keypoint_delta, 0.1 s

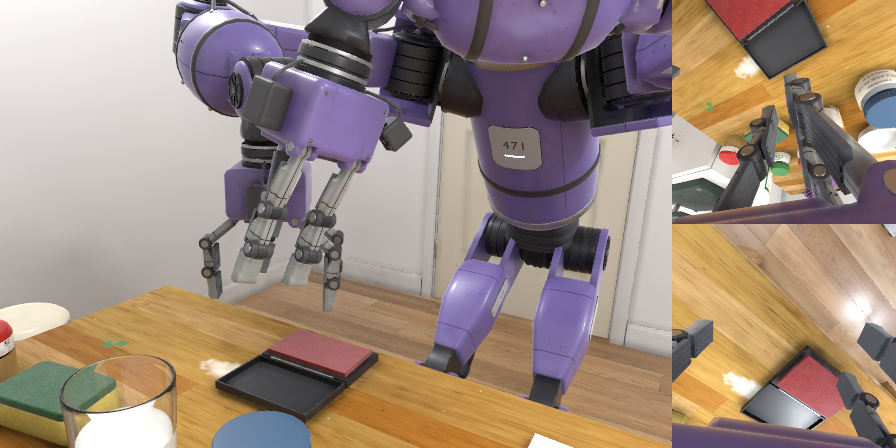R -75 270 642, 0 100 0, 100 0 -6, 128. L -60 165 484, -33 94 -4, 57 17 -80, 15. Camera 312, 0 26 96, 100 -1 0

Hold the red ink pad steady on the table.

R523499490502500517498500483 L500509486494498503498498505
